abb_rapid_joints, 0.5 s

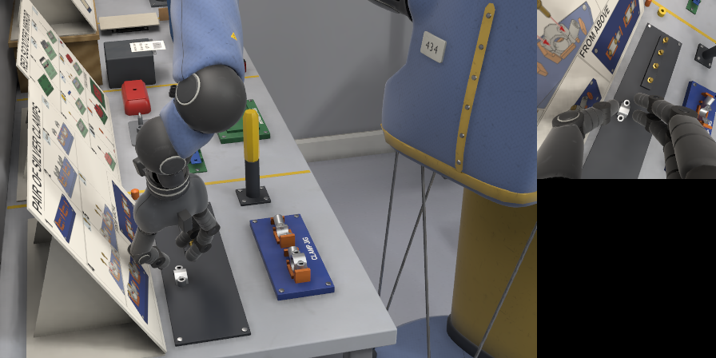R joints 123 -3 -135 89 -72 43 -13, 741 -17 56, -20 -36 -91, -98 8 19, 22, tips 0 -23 177, 15 21 178, -15 21 178. Torso joints 515. Base. Camera 1287 977 813, -52 -70 -49, -80 60 -2
MoveAbsJ [123.2,-2.9,-135.1,89.1,-72.4,43.4,-13.0], vmax, fine, tool0;
g_MoveTo 22.1;
Set_thumb [0.0,-23.3,176.7];
Set_index [15.2,21.3,178.1];
Set_middle [-15.2,21.3,177.7];
Set_torso [514.8];
Set_base [0.0,0.0,0.0];

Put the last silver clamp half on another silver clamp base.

MoveAbsJ [121.2,-3.0,-135.2,89.0,-71.9,42.1,-12.1], vmax, fine, tool0;
g_MoveTo 21.9;
Set_thumb [0.0,-23.4,176.7];
Set_middle [-15.2,21.0,177.7];
